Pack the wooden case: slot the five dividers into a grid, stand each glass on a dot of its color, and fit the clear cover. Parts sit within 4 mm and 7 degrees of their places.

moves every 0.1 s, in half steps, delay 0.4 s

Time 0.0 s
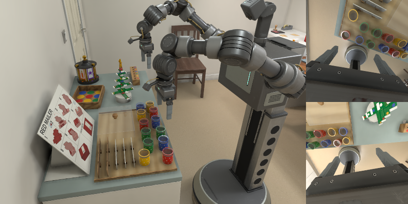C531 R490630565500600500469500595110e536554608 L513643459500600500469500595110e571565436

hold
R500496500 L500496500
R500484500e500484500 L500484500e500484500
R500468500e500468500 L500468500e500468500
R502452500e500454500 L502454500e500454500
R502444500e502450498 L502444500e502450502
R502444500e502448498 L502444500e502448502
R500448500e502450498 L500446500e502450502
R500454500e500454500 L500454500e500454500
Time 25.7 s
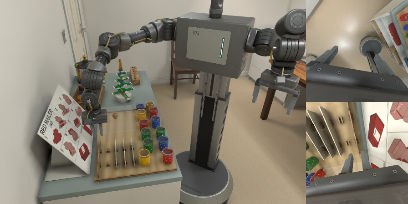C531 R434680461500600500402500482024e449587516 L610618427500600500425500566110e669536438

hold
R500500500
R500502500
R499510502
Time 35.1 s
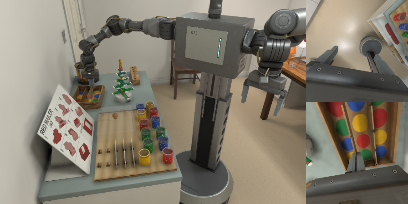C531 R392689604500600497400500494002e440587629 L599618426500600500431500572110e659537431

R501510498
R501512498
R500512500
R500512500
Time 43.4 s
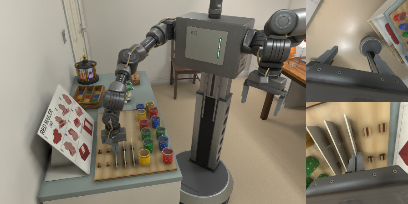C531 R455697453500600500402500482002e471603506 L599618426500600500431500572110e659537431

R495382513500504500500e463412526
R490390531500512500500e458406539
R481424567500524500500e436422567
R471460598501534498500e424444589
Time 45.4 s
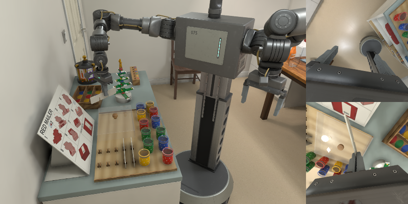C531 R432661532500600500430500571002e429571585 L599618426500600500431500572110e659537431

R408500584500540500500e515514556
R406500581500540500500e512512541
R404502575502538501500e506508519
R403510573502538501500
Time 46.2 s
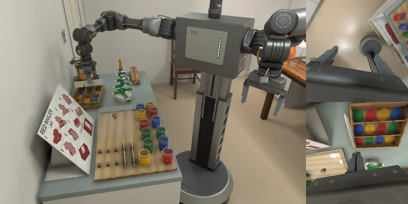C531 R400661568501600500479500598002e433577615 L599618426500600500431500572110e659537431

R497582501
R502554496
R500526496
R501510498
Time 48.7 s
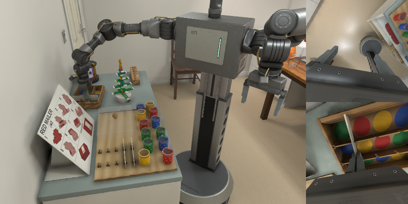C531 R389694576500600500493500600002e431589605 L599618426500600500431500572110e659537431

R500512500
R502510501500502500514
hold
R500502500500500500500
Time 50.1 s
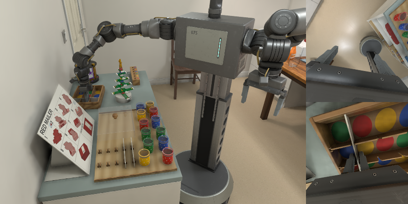C531 R389699576500600500494500600016e430591604 L599618426500600500431500572110e659537431

R520408468500488500508
R538432439501476498500
R551464414501468498500
R560488398501460498500
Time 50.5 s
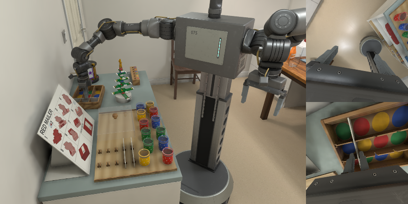C531 R389689576500600500494500600016e431587608 L599618426500600500431500572110e659537431

R562498395500460500500e489488441
R564502396500460500500
R564500396500460500500
R566500397500460500500
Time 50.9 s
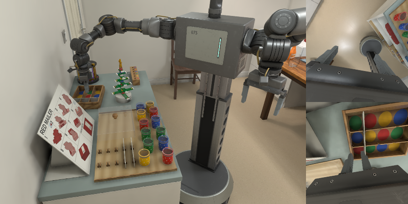C531 R396675565500600500479500598024e431582608 L599618426500600500431500572110e659537431

R563500398500460500500
R564500396498460499500e498492412
R563500398499460497500
R563498398500460500500
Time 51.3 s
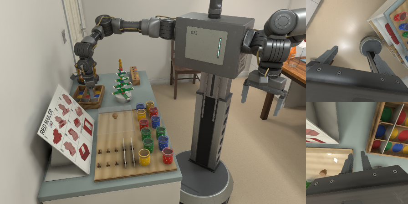C531 R408675545500600500454500589024e429581596 L599618426500600500431500572110e659537431

R563498398500462500500
R564500396500462500500
R561500397498460499500e524494397
R562500395498460499500
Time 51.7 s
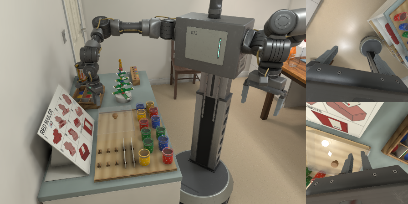C531 R421675524500600500431500572024e428579579 L599618426500600500431500572110e659537431

R562500399500460500500
R563500398500460500500
R563498398500460500500
R564498396500460500500e558498397
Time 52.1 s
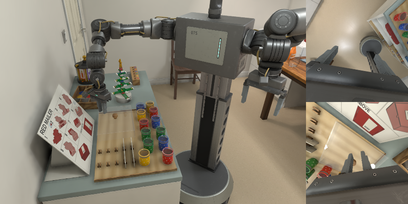C531 R433675504500600500414500551024e431579558 L599618426500600500431500572110e659537431

R563500398500460500500e567494398
R561500397500462500500
R560502398498462499500
R557514408497464501500
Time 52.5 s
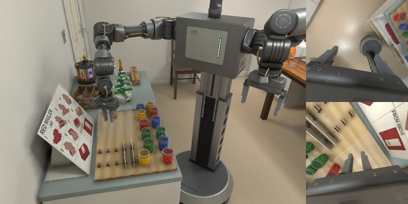C531 R446675483500600500403500526024e439579538 L599618426500600500431500572110e659536431

R550528420497468501500
R532536449500480500500
R514534474500490500500
R501522494
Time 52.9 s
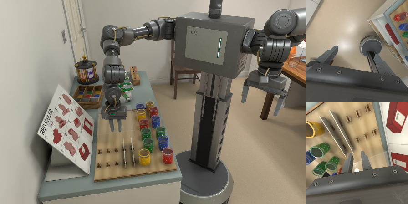C531 R458675463500600501400500499024e454579518 L599618426500600500431500572110e659536431

hold
hold
hold
hold
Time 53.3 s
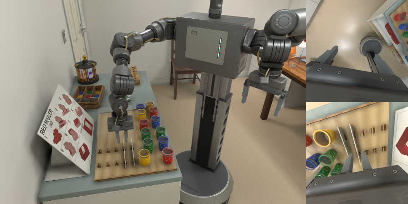C531 R465681451500600501401500484024e466585507 L599618426500600500431500572110e659536431

R501508498
R502520501
R504536502
R503548504500498500500
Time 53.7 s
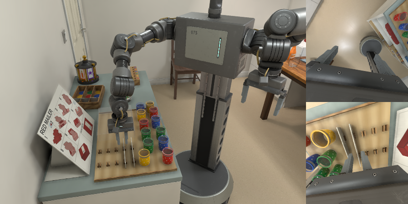C531 R465682452500600500401500483024e466586507 L599618426500600500431500572110e659537431

R504556502
R502556501500500500490
R500546500
R500532500
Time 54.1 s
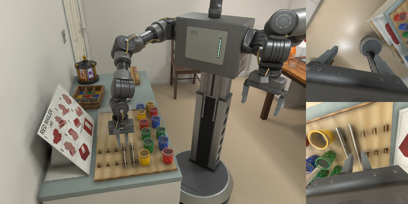C531 R465686451500600500401500483024e467589507 L599618426500600500431500572110e659537431

R500514500
R500504500
hold
R500500500499500502486
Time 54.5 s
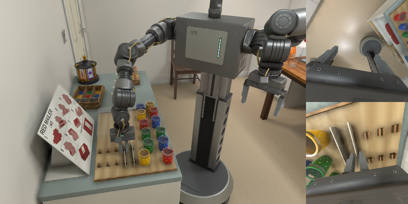C531 R466697452500600500401500483014e470597506 L599618426500600500431500572110e659537431

R500502500
R500502500500500500500
hold
hold
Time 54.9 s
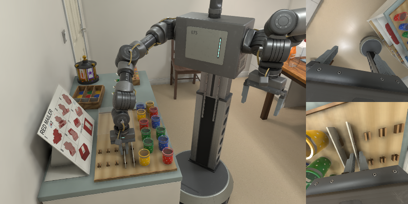C531 R466698452500600500401500483014e471598505 L599618426500600500431500572110e659537431

hold
R499486502
R499470502
R500444500e483448507
R499424502
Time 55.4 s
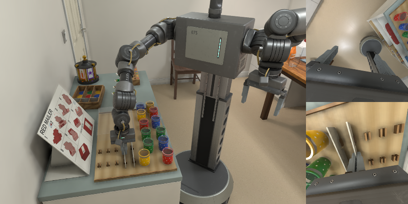C531 R466699452500600500401500483002e471598505 L599618426500600500431500572110e659537431

R497402505500498500500
R492396514500496500500
R476412544501486498500
R458442577501478498500
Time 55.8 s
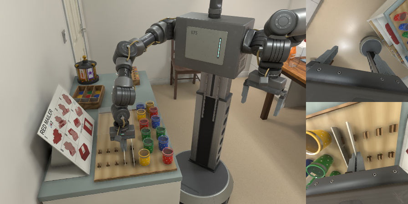C531 R466691452500600500401500483002e468594506 L599618426500600500431500572110e659537431

R444472599501472498500
R438490605500470500500e428468586
R439500608502468501500
R441500607502468501500
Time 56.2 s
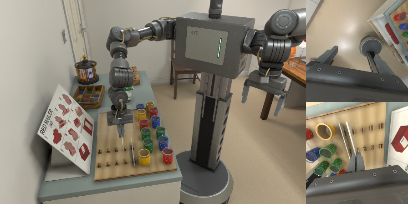C531 R463673457500600500403500477002e461579511 L599618426500600500431500572110e659537431

R442500605501468498500
R441500604501468498500
R440502606500468500500e454504600
R441500604500470500500
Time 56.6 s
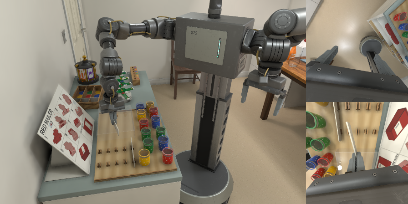C531 R451671478499600500410499457002e446572529 L598618426500600500431500572110e659537431

R441500604500470500500e465510611
R441500604502468501500e472512610
R441500604502468501500
R441500604502468501500
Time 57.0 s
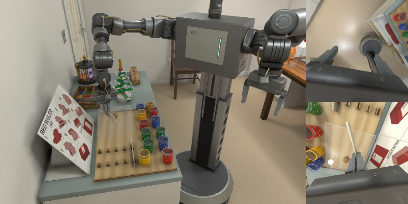C531 R439671498500600499421500438002e435570549 L599618426500600500431500572110e659537431

R440500606500468500500e492516607
R440500606500468500500
R441500609500468500500
R442500605502468501500
